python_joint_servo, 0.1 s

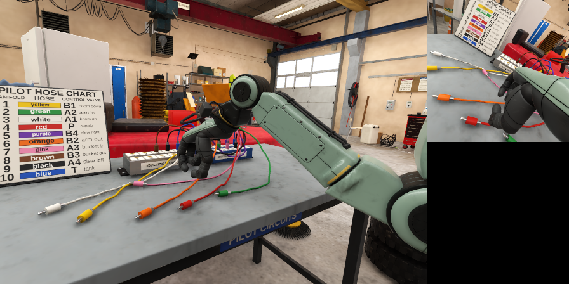R joints -10 1 125 -2 -84 18, 559 107 913, 9 17 -98, 99 -10 7, 11, tips 22 35 129, 23 78 130, 8 52 89, -13 48 80. Torso joints 650. Camera 133 435 1100, 71 -68 -18, -69 -73 4
arm.servo_j([-0.180, 0.011, 2.185, -0.042, -1.462, 0.319])
arm.gripper.move(0.011)
arm.move_thumb(0.022, 0.035, 0.129)
arm.move_index(0.023, 0.078, 0.130)
arm.move_middle(0.008, 0.052, 0.089)
arm.move_ring(-0.013, 0.048, 0.080)
torso.move(0.650)

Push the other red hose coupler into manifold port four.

arm.servo_j([-0.135, -0.100, 2.258, 0.077, -1.429, 0.442])
arm.move_middle(0.008, 0.053, 0.089)
